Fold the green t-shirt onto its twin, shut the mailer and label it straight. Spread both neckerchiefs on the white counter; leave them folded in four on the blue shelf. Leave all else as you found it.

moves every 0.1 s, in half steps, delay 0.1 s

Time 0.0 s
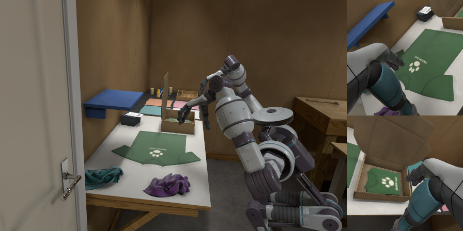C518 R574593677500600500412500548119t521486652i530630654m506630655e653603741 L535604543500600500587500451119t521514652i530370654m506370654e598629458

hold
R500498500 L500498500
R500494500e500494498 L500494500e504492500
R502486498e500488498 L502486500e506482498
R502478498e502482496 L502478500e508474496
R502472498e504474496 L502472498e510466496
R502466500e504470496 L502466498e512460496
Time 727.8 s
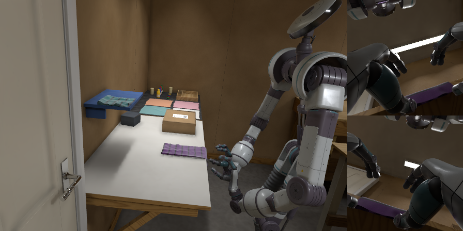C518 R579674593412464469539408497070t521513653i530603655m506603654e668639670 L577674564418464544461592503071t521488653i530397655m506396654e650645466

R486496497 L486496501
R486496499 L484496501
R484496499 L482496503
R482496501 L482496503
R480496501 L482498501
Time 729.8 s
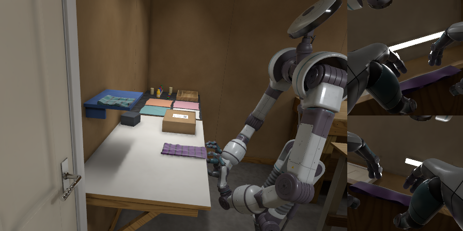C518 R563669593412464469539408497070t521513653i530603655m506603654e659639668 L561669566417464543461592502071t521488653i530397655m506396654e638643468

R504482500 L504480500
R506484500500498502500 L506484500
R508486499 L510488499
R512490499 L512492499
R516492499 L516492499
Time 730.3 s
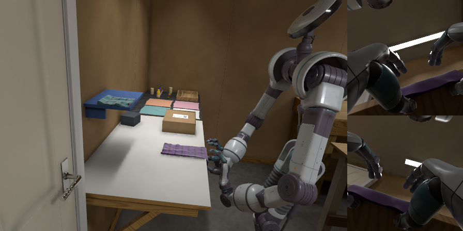C518 R564665593412463469539408497070t521513653i530603655m506603654e660637671 L562665566417464543461592502071t521488653i530397655m506396654e639642464

R518494499 L518494499
R518494501 L518494499
R516494501e518500505 L514494499
R512494499e516500503 L512494499
R510494497e508500503 L510494499
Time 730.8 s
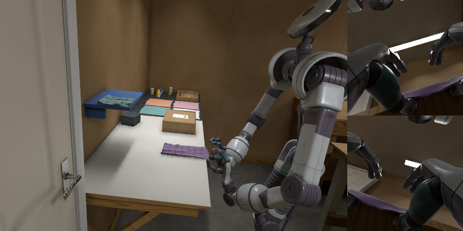C518 R568663593412464469539408497072t521511653i530603655m506603654e664636674 L566664566417464543462592502071t521488653i530397655m506396654e641641461

R508492499 L508492499500500502500
R508492499t500505500 L506494500
R508492499 L506494500
R506494500t501508500 L506494500
R504494500t501510500
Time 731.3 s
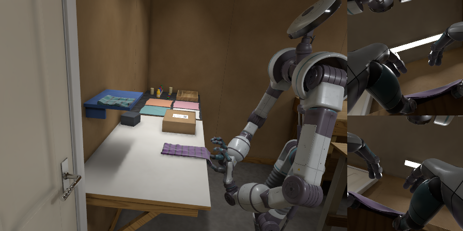C518 R570662593412464469539408497075t521507653i530603655m506603654e665636675 L568662566417464543461592502071t521488653i530397655m506396654e642641460

Rt501510500
Rt500508500
Rt499507500 L500500500
R498498500t499507500 Lt500499500
Rt499504500i500498500m500498500 Li500502500m500502500
R498498500t499501500i500495500m500495500 Li500505500m500505500
R498500500 Li500505500
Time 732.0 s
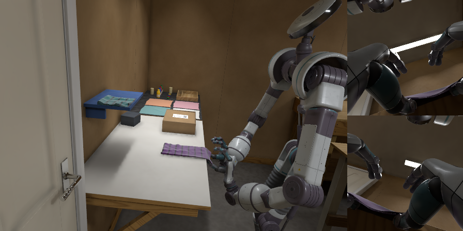C518 R571662593412464469539408497070t522512653i530602655m506602654e666635675 L569661565417464543461592502070t521488653i530398655m506397654e642641459

Rt499501500i500495500m500495500 L500502500i500505500m500505500
Ri500495500m500495500 Li500505500m500505500
Ri500495500m500495500 Li500505500m500505500
Ri500495500m500495500 Li500505500m500505500
Ri500495500m500495500 Li500505500m500505500
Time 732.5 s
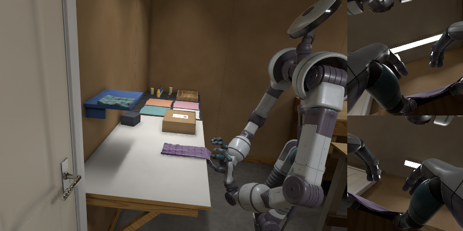C518 R571662593412464469539408497062t523512653i530594655m506594654e666635675 L569662565417464543461592502061t521487653i530406655m506406654e642641460

Ri500495500m500495500 Li500505500m500505500
Ri500495500m500495500 Li500505500m500505500
Ri500495500m500495500 Li500505500m500505500
Ri500495500m500495500 Li500505500m500505500
Ri500494500m500495500 Li500505500m500505500
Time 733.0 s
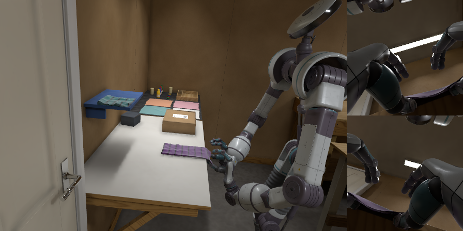C518 R571662593412464469539408497053t523512653i530586655m506586654e666635675 L569662565417464543461592502052t521487653i529414655m506414654e642641460

Ri500494500m500495500 Li500505500m500505500
Ri500494500m500495500 Li500505500m500505500
Ri500494500m500495500 Li500505500m500505500
Ri500494500m500495500 Li500505500m500505500
Ri500494500m500495500 Li500505500m500505500
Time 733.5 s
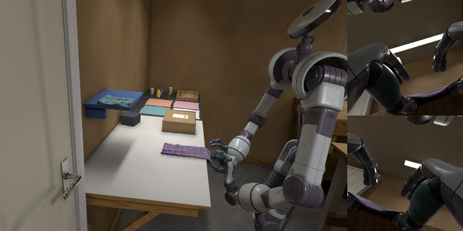C518 R571662593412464469539408497045t523512653i530576655m506578654e666635675 L569662565417464543461592502045t521487653i529422655m506422654e642641460

Ri500494500m500495500 Li500505500m500505500
Ri500494500m500495500 Li500506500m500505500
Ri500494500m500495500 Li500506500m500505500
Ri500493500m500495500 Li500506500m500505500
Rt499500500i500493499m500495500 Li500506500m500505500
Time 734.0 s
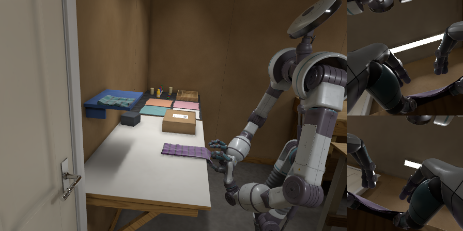C518 R571662593412464469539408497036t523512653i530567655m506570655e666635675 L569662565417464543461592502036t521487653i529430655m506430654e642641460

Ri500494499m500495500 Li500506500m500505500
Rm500495500 Li500507499m500505500
Rm500495500 Lm500505500
Rt499517499i500495498m500498498 Lt500491500m500501500
Rt500528497i499489496m501496497 Lt500483499i500506498m500502499
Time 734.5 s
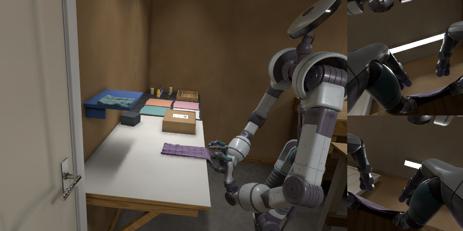C518 R571662593412464469539408497029t523512653i530561654m506562655e666635675 L569662565417464543461592502028t521487653i529439654m506437655e642641460

Rt501538494i499484493m501493496 Lt500491500i501500500m500502500
Rt501540492i499486493m501492497 Lt500494500
Rt501539491m500493497 Lt500495500i500497501
Rt501539491m500496499 Lt500491500m500501500
Rt501540491i500501501 Lt500491500
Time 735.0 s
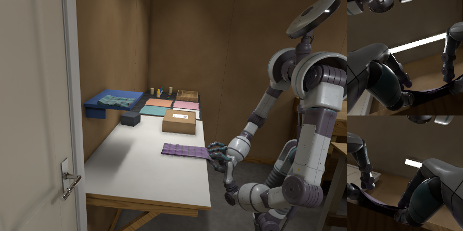C518 R570663593412465468538407497007t523520654i529542645m507553649e666636675 L568662566417464543461592502010t521472653i530442653m506439655e642641460

Rt501540490i500501501 Lt500491501
Rt501541490 Lt500493501
Lt500493500
Lt500491500
R504488498 Lt500492500
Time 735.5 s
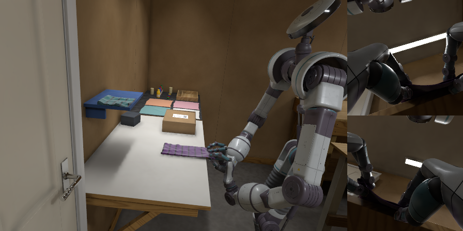C518 R570663593412465468537407497005t523521654i529543646m507551650e666636675 L568662566417464543461592502000t522460654i530441654m506440655e642641460

R504490498 L502502498t500491499
R502490498 L502504498t501488496i500505498m500502498
R502492498 L502506500t502478492i499513495m501506497
R502492498t501539490 L502506500t503468487i499519491m501509495
R502494498t501539489 L502506500t504467487i498519491
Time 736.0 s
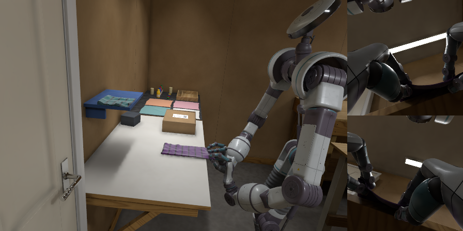C518 R570664593412465468537407497003t523524654i529543647m507551650e666636675 L568663566418464543461592502000t521457654i530440654m506442653e642641460

R502494498 L500506500
R500496498 L500506500i499520491
R500496500 L500506500
R500498500i500497498 L500506500
R500498500 L500506500
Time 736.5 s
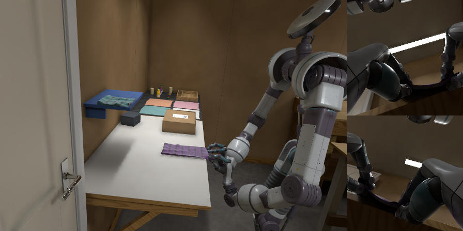C518 R569665593412465468538408497001t523527654i529546648m507551650e665636674 L568664565418464543461592502000t521455654i531440654m506442653e641641461

R500500500 L500506500500502500500
R500500500 L500506500
R500500500500502502500t502533490 L498504500
R498502500 L500506500
R498504500 L498506500
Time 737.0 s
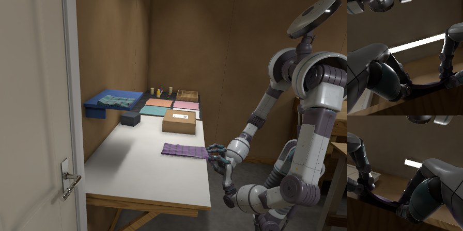C518 R569666593412464469539408497000t522531653i529550650m507552650e664637672 L567666565418464544461592503000t521455654i531440654m506442653e641642462

R498504500i500492496 L498506500
R498504500 L498504500
R498504500 L498504500
R498504500 L498504500
Ri500488494 L498504500
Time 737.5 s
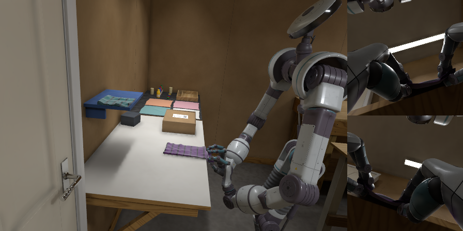C518 R569667593412464469539408497000t521536653i529554652m507553650e664638671 L567668566418464544461592503000t521455654i531440654m506442653e640642464

R496502500 L500504500
R496502500t503523493i500489495m500499500 L498502500
Rt502518494i500492496m500500501 L498502500
Rt503521494i500489495m500499500
Rt503524492i500487494m500498499
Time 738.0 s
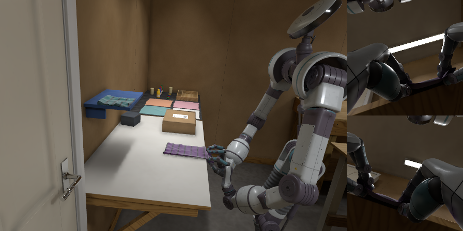C518 R569668593412463469539408497000t521537652i528555652m506554651e663638671 L567669566418464544461592503000t521455654i531440654m506442653e640642465

Rt503525491
R498500500t503521493i498489495
Rt503524492i498487494
hold
hold
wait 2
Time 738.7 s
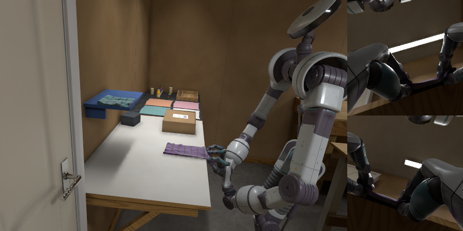C518 R569668593412463469539408497000t521538652i530555652m506554651e663638671 L567669566418464544461592503000t521455654i531440654m506442653e640642465

R498500500
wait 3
R498496500500500498500 L500496500500500498500
R498492500500500496500 L500492500500500494500
R498488500500500494500 L500488498499500492500
R498484500499500492500 L500486498499500492500
R498480500499500492500 L500484498501500492500
R498474500499498492500 L502482500501500492500
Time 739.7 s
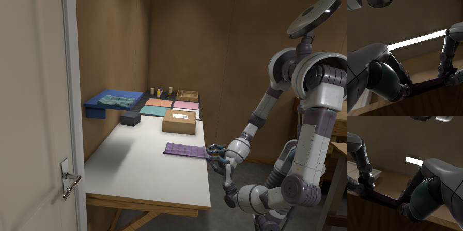C518 R569667593410468469534406497000t521537652i530554652m506553651e665637673 L567667565416468544465594502000t521455654i531440654m506442653e641642461

R498470500497498492500 L502480498499500490500
R498466500498500494500t503528491 L502478498499500488500
R496464500500500494500 L504476498499500488500
R496460498499500492500 L504476496499498486500
R496454500497500492500i500496498 L502474496499498486500e522488472
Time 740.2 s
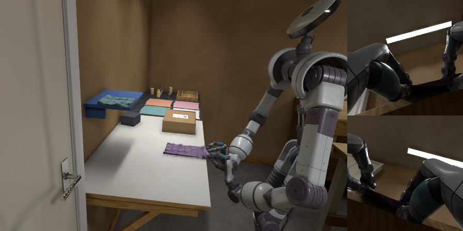C518 R569664593407479469523403498002t522527654i529546648m506552650e669633679 L566661566413476544475597502000t521455654i531440654m506442653e644639455

R496450498497500492500 L502470498499500484500e522488472
R496446498499498490500t503543489 L504466498499502482500
R496442498497498490500 L504462498499500482500
R496438500497500490500 L500458498499500482500
R494432500499500490500 L496456500501500480500
